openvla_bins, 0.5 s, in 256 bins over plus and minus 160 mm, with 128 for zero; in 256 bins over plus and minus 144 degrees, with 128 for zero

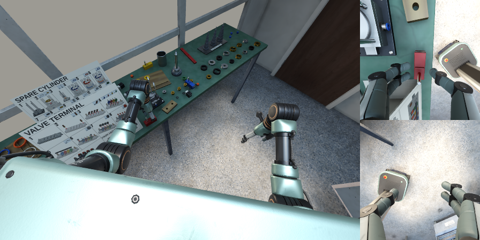R 365 93 716, 0 50 86, 98 -17 10, 88, tips 0 -53 146, 12 52 147, -12 52 147. L -178 -23 847, 0 51 86, 60 69 -41, 38, tips 0 28 145, 12 -27 146, -12 -27 146. Base. Camera 788, 0 -50 -86

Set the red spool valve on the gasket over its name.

128 128 128 128 128 128 178 128 128 128 128 128 128 128 128 128 125 137 141 128 128 128 78 128 128 128 128 128 128 128 128 128 128 128 128
